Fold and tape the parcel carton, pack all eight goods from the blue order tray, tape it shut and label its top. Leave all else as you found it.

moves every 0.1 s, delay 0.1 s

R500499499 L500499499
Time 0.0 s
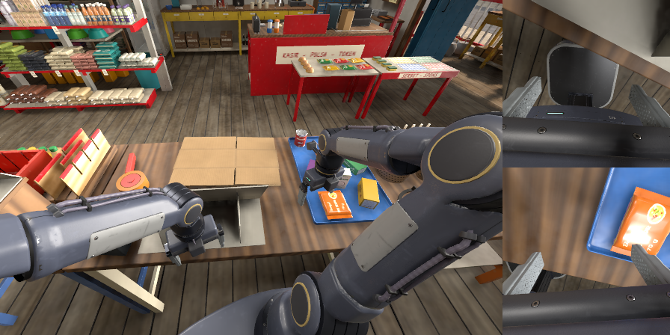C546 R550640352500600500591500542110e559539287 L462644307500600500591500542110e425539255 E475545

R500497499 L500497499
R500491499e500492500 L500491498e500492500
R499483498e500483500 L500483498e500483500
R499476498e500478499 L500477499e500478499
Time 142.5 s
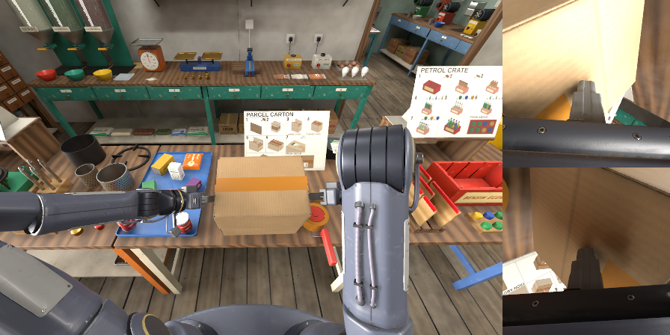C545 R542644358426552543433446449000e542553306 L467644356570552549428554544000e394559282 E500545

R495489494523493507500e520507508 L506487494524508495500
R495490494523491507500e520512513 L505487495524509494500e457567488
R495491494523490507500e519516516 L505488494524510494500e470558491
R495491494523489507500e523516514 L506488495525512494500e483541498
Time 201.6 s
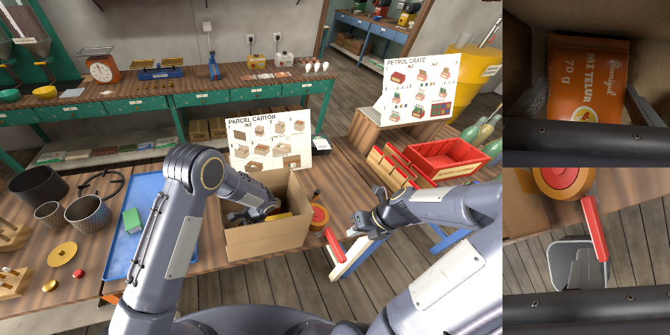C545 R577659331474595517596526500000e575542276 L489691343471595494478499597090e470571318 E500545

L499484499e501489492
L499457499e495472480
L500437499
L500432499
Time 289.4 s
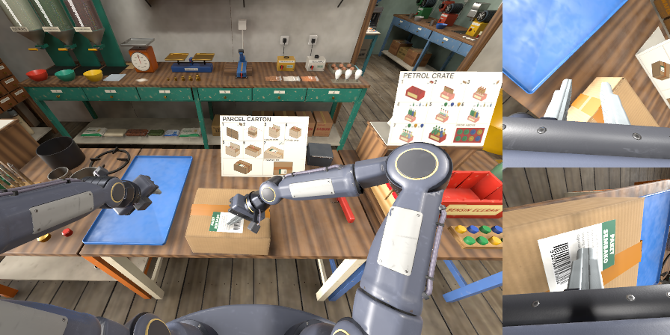C545 R477660341438579502421438503000e575572317 L417636351501582557570459558035e416539256 E500545

R491494500
R481488500
R474492500
R476501499
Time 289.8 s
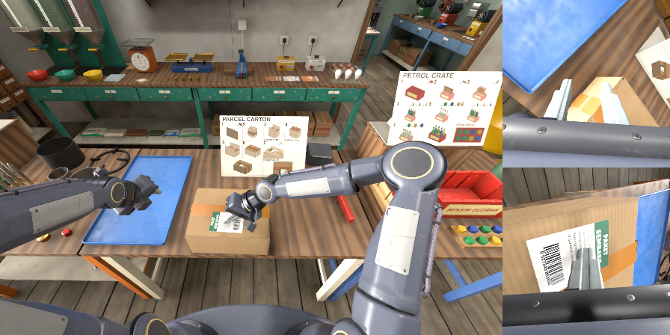C545 R473658342438579502421438503000e572571318 L417636351501582557570459558035e415539256 E500545

R487508499
R496509499
R501507499
R502500499
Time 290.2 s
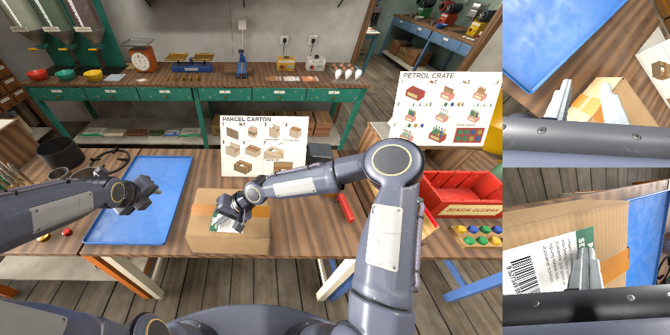C545 R466660342438579502421438503000e566572321 L417636351501582557570459558035e416539256 E500545

R502490499
R503479499
R503481499
hold
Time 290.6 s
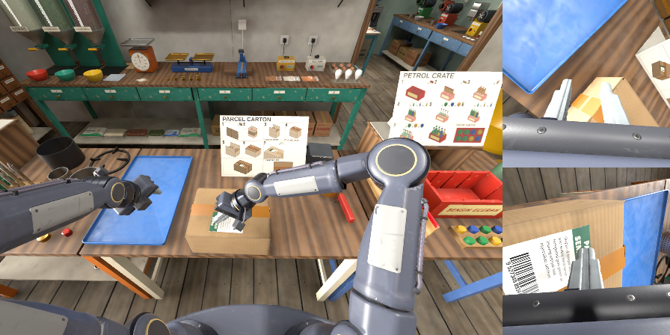C545 R467656342438579502421438503000e567570319 L417636351501582557570459558035e416539256 E500545

hold
hold
R510479498
R521460495500500500540e523481475
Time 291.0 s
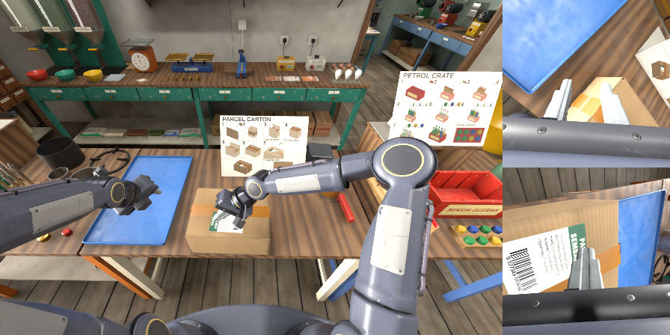C545 R467654342438579502421438503000e568569318 L417636351501582557570459558035e416539256 E500545

R530454490500500500540e530477467
R532459484500500500540
R535461482500500500540
R535464480500500500540
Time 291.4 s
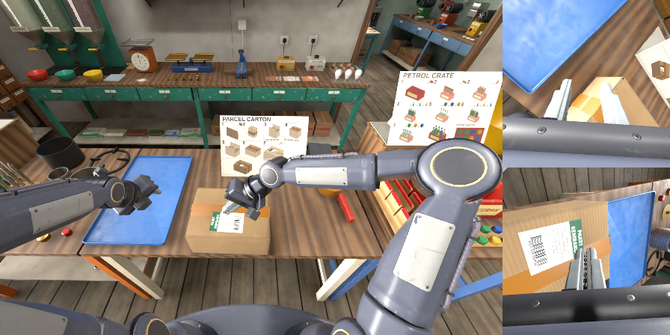C545 R478637338438579503421438503009e579560305 L417636351501582557570459558035e416539256 E500545

R536464479500499500540
R533467480499499500532
R521479487
R508493494
